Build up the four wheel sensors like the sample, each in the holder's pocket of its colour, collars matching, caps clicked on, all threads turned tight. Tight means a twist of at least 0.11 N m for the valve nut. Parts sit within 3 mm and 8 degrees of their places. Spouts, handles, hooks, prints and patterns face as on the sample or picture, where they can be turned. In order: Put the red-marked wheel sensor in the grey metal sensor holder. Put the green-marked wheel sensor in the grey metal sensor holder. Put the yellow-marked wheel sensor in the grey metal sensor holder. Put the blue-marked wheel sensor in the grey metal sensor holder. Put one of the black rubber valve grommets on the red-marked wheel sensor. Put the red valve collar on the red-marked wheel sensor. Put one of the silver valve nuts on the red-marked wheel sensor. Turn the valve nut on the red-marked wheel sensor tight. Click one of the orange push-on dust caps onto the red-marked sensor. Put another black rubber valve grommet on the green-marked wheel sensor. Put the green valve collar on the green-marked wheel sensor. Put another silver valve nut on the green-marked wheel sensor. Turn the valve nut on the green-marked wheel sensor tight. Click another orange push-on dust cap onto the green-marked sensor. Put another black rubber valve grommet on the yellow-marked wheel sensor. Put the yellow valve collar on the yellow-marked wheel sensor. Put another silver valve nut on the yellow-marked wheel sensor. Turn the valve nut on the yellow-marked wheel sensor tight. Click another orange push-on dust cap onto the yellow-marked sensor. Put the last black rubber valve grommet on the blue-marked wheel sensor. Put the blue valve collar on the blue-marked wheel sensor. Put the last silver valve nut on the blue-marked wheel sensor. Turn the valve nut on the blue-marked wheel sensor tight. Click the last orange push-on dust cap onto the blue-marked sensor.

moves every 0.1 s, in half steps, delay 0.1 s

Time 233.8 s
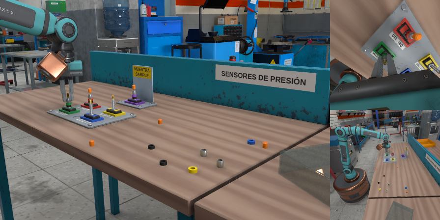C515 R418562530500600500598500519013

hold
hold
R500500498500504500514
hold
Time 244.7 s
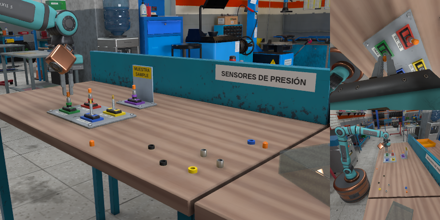C515 R419557530500600500591500541011

hold
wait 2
R500500498
R500504498
R500506498
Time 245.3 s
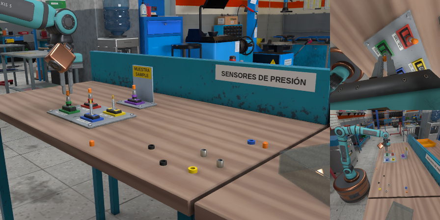C515 R418556530500600500591500541011

R500504498
hold
hold
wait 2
R498500498500500500517
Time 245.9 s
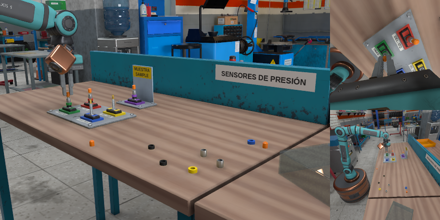C515 R418557530500600500591500541011

hold
hold
R499496496
R499490496
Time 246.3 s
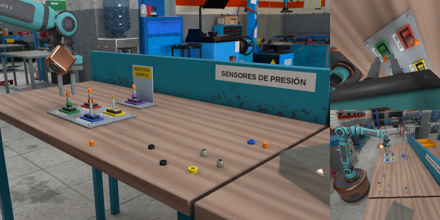C515 R418558530500600500591500541028

R499480496
R508464488
R521448471500498500500
R542444446
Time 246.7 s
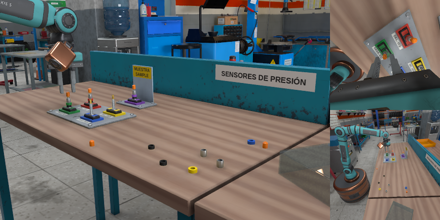C515 R419555530500600500591500541028

R561456422500496500500
R575474407500496500500
R579490400500496500500
R581502397500496500500
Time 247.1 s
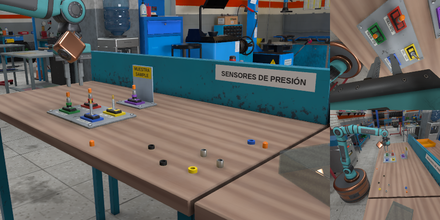C515 R430547516500600500590500543028

R580510395500496500500
R580514395500496498500
R581516397500496498500
R581516397500496498500
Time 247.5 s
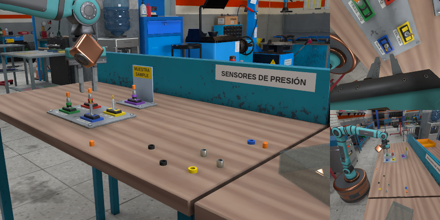C515 R443549501499600501589500545028

R583518397498496498500
R583518397498494498500
R583518397
R581516397500496500500
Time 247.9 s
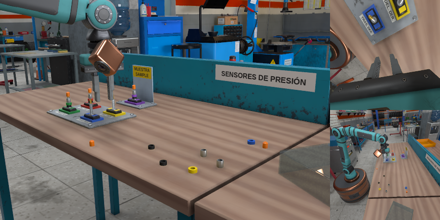C515 R460553481500600500588500548028

R581516397500496500500
R581516399500496498500
R581518399498496498500
R578516402498496498500
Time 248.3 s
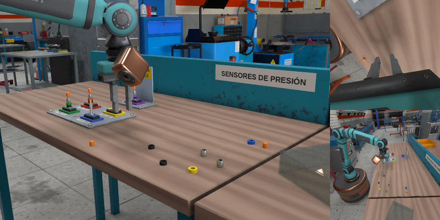C515 R475556463499600501586500551028

R573520407
R563520419500496498500
R552524434
R537524453
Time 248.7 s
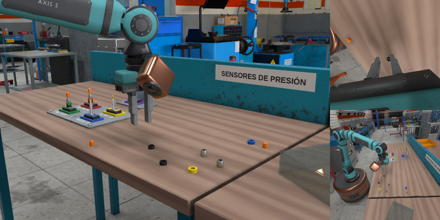C515 R487560448499600500585500553028

R524526470
R513524483
R504518491500498500500
R502510498
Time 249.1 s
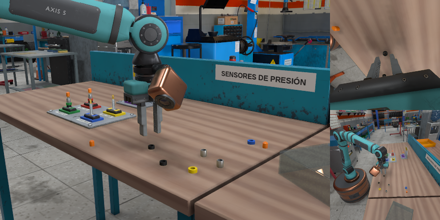C515 R492565442500600500585500553028

R498504500
hold
R498498500
hold
hold
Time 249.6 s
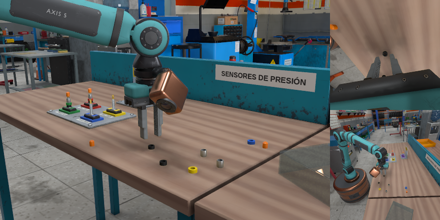C515 R492566442500600500584500554028

hold
hold
R496498503
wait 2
R496496503
hold
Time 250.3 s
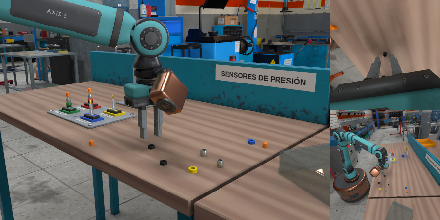C515 R492566442500600500584500554028

hold
R498504500
R498512498
R498522498
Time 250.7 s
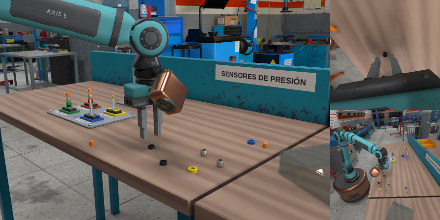C515 R492567443500600500584500554028

R498528500
R498528500
R498522500
R498512500
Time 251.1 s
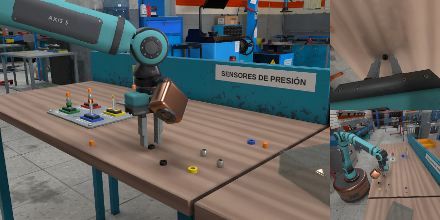C515 R492572442500600500584500554028

hold
hold
hold
R498498500500500498497
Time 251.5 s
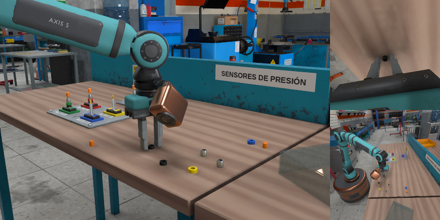C515 R492573442500600500584500554028

R498498500500500500496
hold
R498498500500500500497
hold
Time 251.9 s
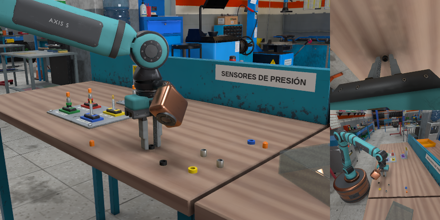C515 R492573442500600500584500554021

R498496500500500498497
hold
R498496500500500500497
hold
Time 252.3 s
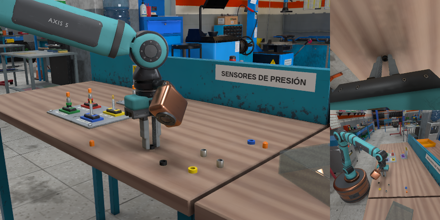C515 R492573442500600500584500554015

R498498500500500500497
hold
R498498500500500500497
hold
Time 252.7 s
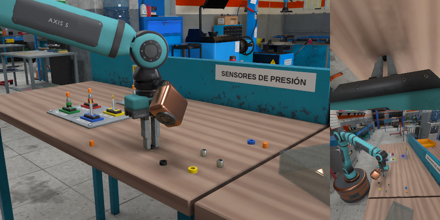C515 R492573442500600500584500554009

hold
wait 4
R498486500
R495474507
R485456528
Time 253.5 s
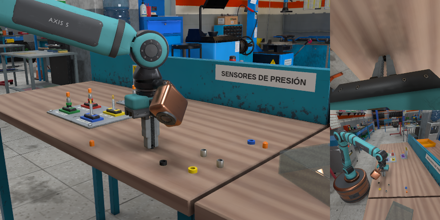C515 R492572443500600500584500554009

R475446554500498500500
R462446583500496500500
R454456604500494500500
R448464615500494500500
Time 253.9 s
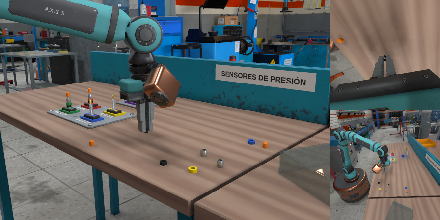C515 R489565450500600500584500555009

R447470619500494500500
R448470621500494500500
R448472621500494500500
R447470619502494500500
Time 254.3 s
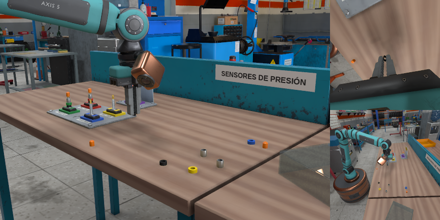C515 R478559474500600499581500558009

R447472619502494500500
R447470617502494500500
R447472619500494502500
R450472613500494502500
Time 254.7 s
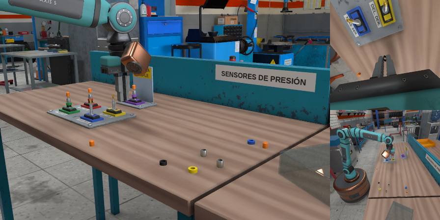C515 R470555492500600500580500561009

R453476606502494502500
R459480588502494500500
R466486572
R477496554
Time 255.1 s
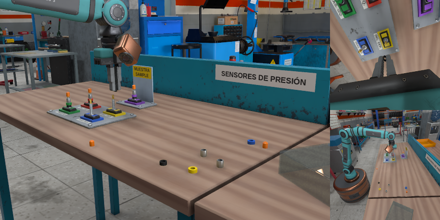C515 R462550511500600500577500564009

R483504538500498502500
R488508523
R494508509
R496504503502500500500
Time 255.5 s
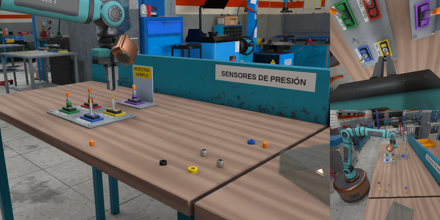C515 R458551519500600499576501565009

R498502498
hold
hold
hold
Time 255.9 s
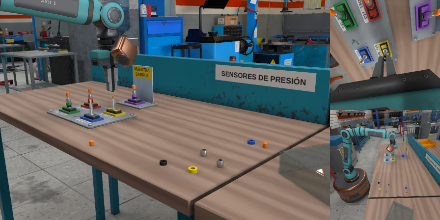C515 R458552520500600500576500565009

hold
hold
R501496496
hold
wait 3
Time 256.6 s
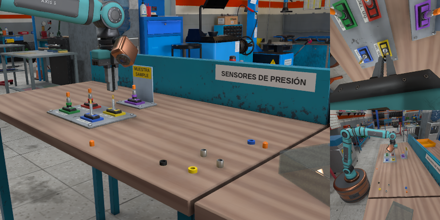C515 R458552520500600500576500565009

R499502496
R499508496
R499512496
R499512496500492500500
R499510496500454500500
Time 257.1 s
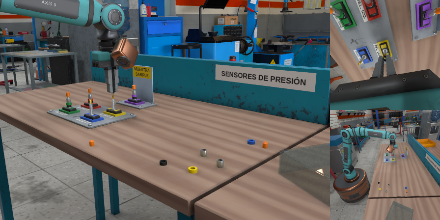C515 R458554519500600500576500565009

R499506496500410500500
R500502498500378500500
R498500498500366500500
R498500498502364500500
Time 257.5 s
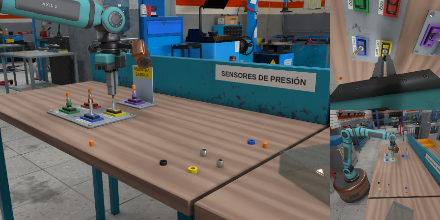C515 R458555519499600500542500591009

R498502498502364500500
R500502498502364500500
R500502498502370500500
R500506498502396500496
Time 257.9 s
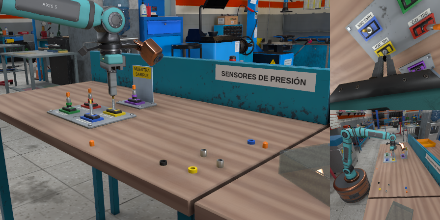C515 R458556519500600500451500587011

R500510498502426500497
R500508498500460500500
R500504498500484500497
R498500498500496500509
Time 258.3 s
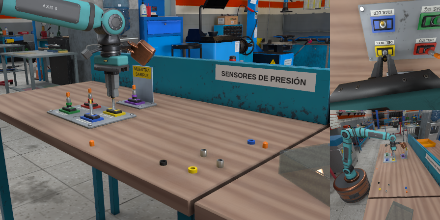C515 R458557519500600500419500558014

R498498498502500500509
R498498498500500500509
R500498498500500500509
R500498498500500500509
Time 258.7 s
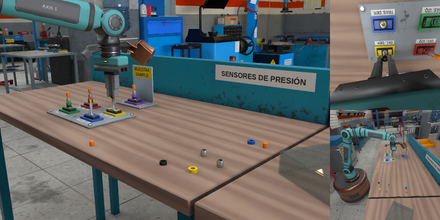C515 R458557519500600500419500558015

hold
R500498498500500500509
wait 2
R500506498
R497516496502500498509
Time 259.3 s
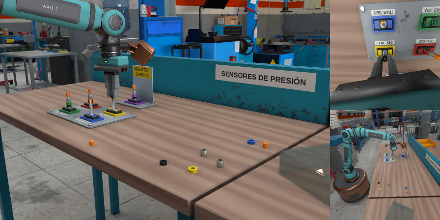C515 R458557520499600500418500558015

R497528496
R498536498
R500538498
R500534498
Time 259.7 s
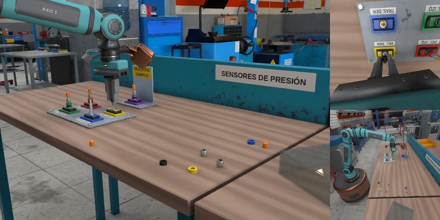C515 R458561519501600500418500558016

R500526498
R500520498
hold
hold
